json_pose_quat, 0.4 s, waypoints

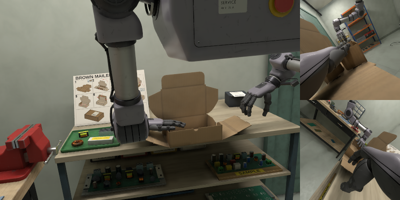R 381 -339 938, 0 16 -99, -3 99 16, 66, tips 15 7 124, 24 86 126, 5 89 125, -15 89 122, -37 88 109. L 411 62 852, -13 -44 -89, 0 89 -45, 29, tips 55 -104 74, 30 -143 97, 5 -153 102, -20 -144 97, -44 -122 85. Base. Camera -448 237 1268, 96 -13 -25, -16 -98 -8
{"right": {"position": [0.381, -0.339, 0.938], "rotation": [0.002, -0.013, 0.997, 0.083], "gripper": 0.066, "thumb": [0.015, 0.007, 0.124], "index": [0.024, 0.086, 0.126], "middle": [0.005, 0.089, 0.125], "ring": [-0.015, 0.089, 0.122], "little": [-0.037, 0.088, 0.109]}, "left": {"position": [0.411, 0.062, 0.852], "rotation": [0.065, -0.017, -0.971, 0.229], "gripper": 0.029, "thumb": [0.055, -0.104, 0.074], "index": [0.030, -0.143, 0.097], "middle": [0.005, -0.153, 0.102], "ring": [-0.020, -0.144, 0.097], "little": [-0.044, -0.122, 0.085]}, "base": [0.000, 0.000, 0.000]}

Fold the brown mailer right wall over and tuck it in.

{"right": {"position": [0.402, -0.378, 0.901], "rotation": [0.000, -0.013, 0.998, 0.063], "gripper": 0.062, "thumb": [0.015, 0.009, 0.124], "middle": [0.005, 0.087, 0.125], "ring": [-0.015, 0.086, 0.122], "little": [-0.037, 0.086, 0.110]}, "left": {"position": [0.404, 0.062, 0.843], "rotation": [0.071, -0.016, -0.972, 0.225], "gripper": 0.031, "thumb": [0.059, -0.101, 0.075], "index": [0.031, -0.143, 0.097], "little": [-0.043, -0.119, 0.087]}}
